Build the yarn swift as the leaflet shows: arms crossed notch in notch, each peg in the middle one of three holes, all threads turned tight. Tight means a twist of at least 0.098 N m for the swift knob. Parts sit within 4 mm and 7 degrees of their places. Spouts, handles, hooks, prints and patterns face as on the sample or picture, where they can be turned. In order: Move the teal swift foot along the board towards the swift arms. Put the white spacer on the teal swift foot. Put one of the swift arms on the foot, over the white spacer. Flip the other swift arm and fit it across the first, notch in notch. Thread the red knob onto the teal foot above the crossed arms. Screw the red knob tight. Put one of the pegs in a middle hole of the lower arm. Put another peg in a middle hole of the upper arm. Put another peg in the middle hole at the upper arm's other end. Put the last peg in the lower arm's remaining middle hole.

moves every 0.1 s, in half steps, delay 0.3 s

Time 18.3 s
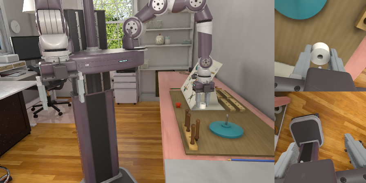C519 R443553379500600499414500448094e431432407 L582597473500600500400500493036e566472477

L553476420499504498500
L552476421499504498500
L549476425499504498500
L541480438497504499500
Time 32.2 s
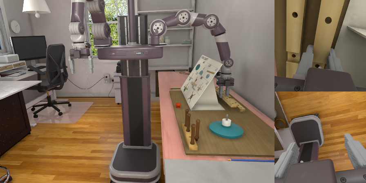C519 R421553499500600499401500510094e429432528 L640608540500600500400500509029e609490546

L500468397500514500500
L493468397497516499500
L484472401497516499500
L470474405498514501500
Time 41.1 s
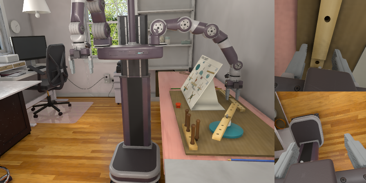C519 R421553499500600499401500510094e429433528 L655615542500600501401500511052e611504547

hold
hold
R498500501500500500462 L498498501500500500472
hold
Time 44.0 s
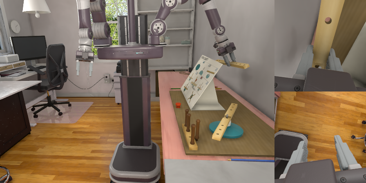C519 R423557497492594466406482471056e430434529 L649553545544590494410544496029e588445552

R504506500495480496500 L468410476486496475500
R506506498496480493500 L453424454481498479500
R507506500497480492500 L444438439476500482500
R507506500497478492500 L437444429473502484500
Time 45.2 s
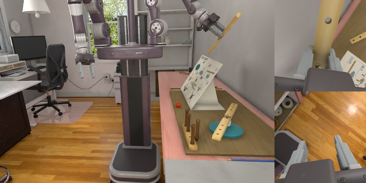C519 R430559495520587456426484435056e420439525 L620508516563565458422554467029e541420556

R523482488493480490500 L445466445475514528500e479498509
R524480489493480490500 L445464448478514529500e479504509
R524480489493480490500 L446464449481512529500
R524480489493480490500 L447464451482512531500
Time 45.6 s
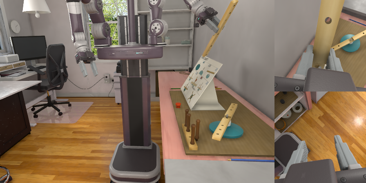C519 R435555492533584456436486425056e419438525 L608501504547565440412532466029e535416558

R526480488495480489500 L446464449483514532500
R526482488495480489500 L446462449486514533500
R525480486492482488500 L447464451488514534500
R523480488492482488500 L447464451488512534500
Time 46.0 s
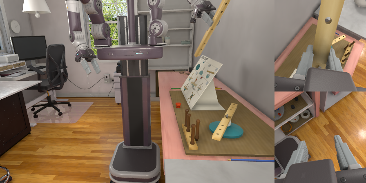C519 R440551490545579459447487416056e419437525 L596494493527564428405507470029e531416560

R524480489492482491500 L445468455488512534500
R524480489491482489500 L442476459491514534500
R523480488492480488500 L439492468494514535500
R524480489492482488500 L434510476497514535500
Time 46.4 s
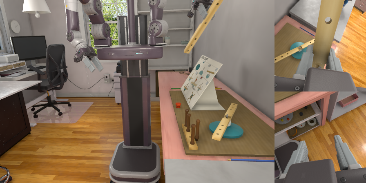C519 R446547487557573463458487410056e419437523 L585486481504561421404480479029e532416560

R524478489491482489500 L433524484499514536500
R524478489491482489500 L431532490501514535500
R524478489491482489500 L431536492504514536500
R524480489490484488500 L431534492506514534500
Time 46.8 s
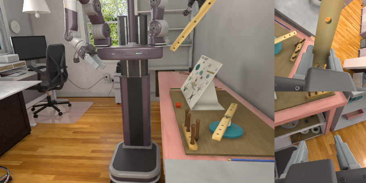C519 R451543484567566467470484406056e419438521 L571487475481557420411455489029e536416557

R520482490490484488500 L432534491506514534500
R515482493490484488500 L434534493508516535500
R512486497488484489500 L435532495512516533500
R509488499485486488500 L435532495513516532500
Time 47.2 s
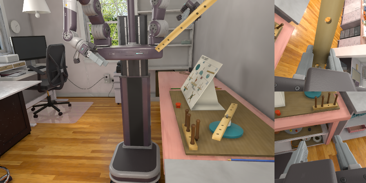C519 R457539481576558472481479404056e420439519 L555495472459551425425434496029e542417551

R506490501485488488500 L436532494513516532500
R503490501484488489500 L436532494515516531500
R503490501484488489500 L436532496517516530500
R504492500485488488500 L436534496518516529500
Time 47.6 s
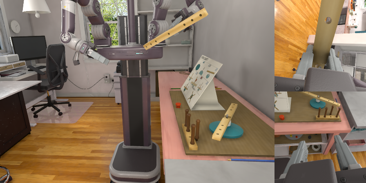C519 R459536480584549477491471405056e419442516 L541503470439545435443418497029e549421541

R506490501485488488500 L437534495518516529500
R506490501484490489500 L437532495519516526500
R504490500482490488500 L437532495521518525500
R503490501482490488500 L436534496522518524500
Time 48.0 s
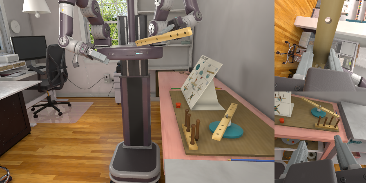C519 R460534480590539480497460408056e417446514 L527510468422537449462408491029e554427527

R503490501482492488500 L436534496524518523500
R504490502482492488500 L436534496524518523500
R504490502482492488500 L437534495524518523500
R504490500482492488500 L437536495525518520500
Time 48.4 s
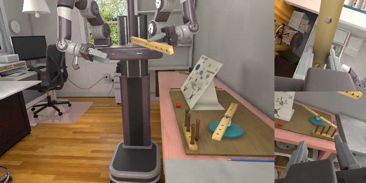C519 R461532479594529482500449414056e415450511 L513518467411529466477405479029e555436513

R504490500482492488500 L436536496526518519500
R503488501482494488500 L435536495526518519500
R504488502484494486500 L434536493528518518500
R503490501484494486500 L435536495527518516500
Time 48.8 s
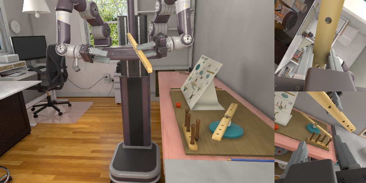C519 R462530479597518485499438422056e414454509 L499525466403519484488408464029e550448499

R504490500482496488500 L437536495526518514500
R504490500484496489500 L442534495525516513500
R504492502487496492500 L455526496518512510500
R502496503493498493500 L471516500510508505500
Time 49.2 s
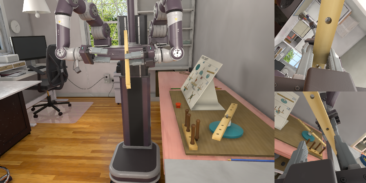C519 R463528478599507488496428430056e413458506 L484533464400508501493416447029e541462488

L487508501505504504500
hold
hold
hold
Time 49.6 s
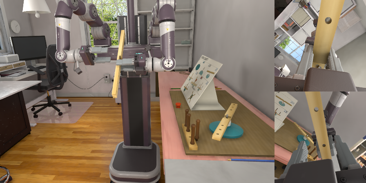C519 R463527478599500490493423436056e413461504 L476538463401501510493422437029e533473483

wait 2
R500496504
L502498503
R502496503498500501500
R501498502
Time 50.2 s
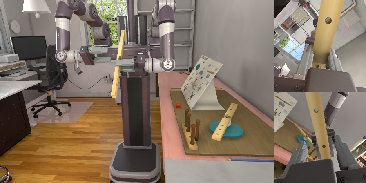C519 R463527478599500490493423436056e413462504 L475538463401501510493422437029e533475483

hold
hold
R507498500
R518500498
R531500497
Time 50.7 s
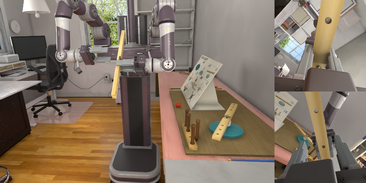C519 R463527478599500490494423437056e413461505 L476538463401501510493422437029e533475483

R540500496500502500500
R542500494
R540500496
R537500498
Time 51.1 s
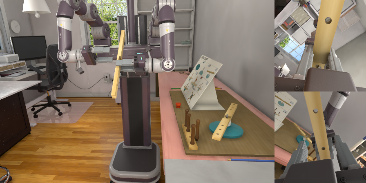C519 R467527477599500490493423436056e416461503 L476538463401501510493422437029e533475483

R532498498 L499498503
R522498500
R513498501
R506498501
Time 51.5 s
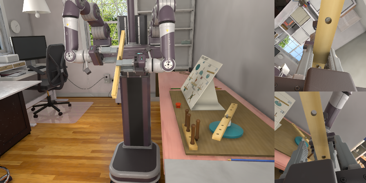C519 R476528476599500489493423437056e423461502 L476538463401501510493422437029e533475483

hold
hold
R500500504498500501468
hold
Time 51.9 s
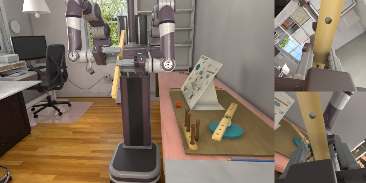C519 R479527475599500489493423437056e425461501 L476538463401500510493422437029e533475483

R501498502499500498500
hold
hold
R502498503500500500492
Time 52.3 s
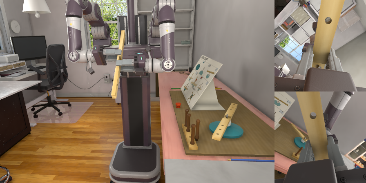C519 R480528476599500489493423437029e425461501 L476538463401501510493422437029e533475483

hold
hold
hold
B500499502
B500498505
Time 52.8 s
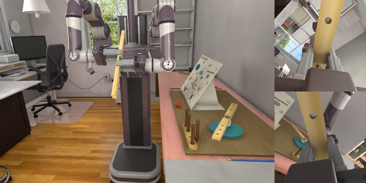C519 R480528476599500489493423437029e425461501 L476538463401501510493422437029e533475483

R499498503 B500497510
B500495514
B500494518
B500493521
B500491525
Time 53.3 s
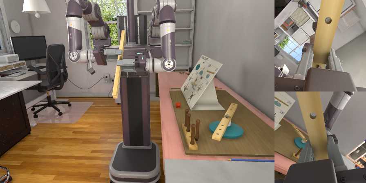C519 R480528475600500490494423437029e426461500 L477538463400501509494422437029e534475484

B499489529
B499488533
B500488537
B500486541
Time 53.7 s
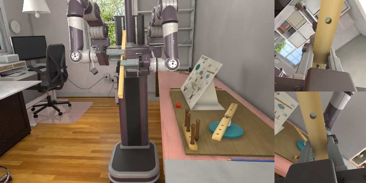C519 R484528475600500497498423437029e428461497 L481538463400501502498422437029e537475487

B500485543
B500484547
B500483550
B500481554
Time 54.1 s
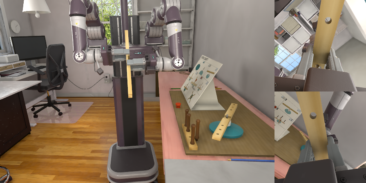C519 R490528476600500508505423437029e432461491 L488538463400501491505422437029e541475494

B500480557
B500479560
B500478563
B500477566
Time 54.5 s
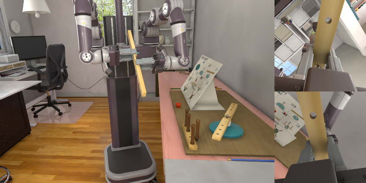C519 R498528479597500523515423438029e438461484 L499538465403501476515422439029e546475504

B500477568
B501476570
B501475572
B500474575
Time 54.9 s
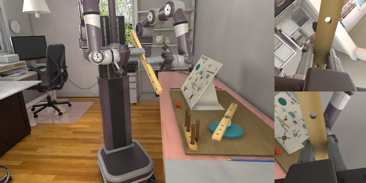C519 R507528483591500541526423442029e448461477 L511538470409501458526422443029e550475517

B500474576
B501473578
B501472581
B501472581
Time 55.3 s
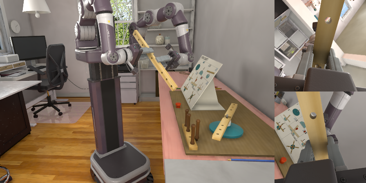C519 R517528490580500560538423449029e460461471 L523538478421501439538422450029e551475532

B501472582
B501471584
B500470585
B500470585
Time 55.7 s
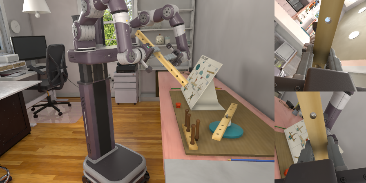C519 R526528500563500578549423460029e475461468 L534538490438501422549422461029e548475549

B501470587
B501470587
B501470587
B501470587
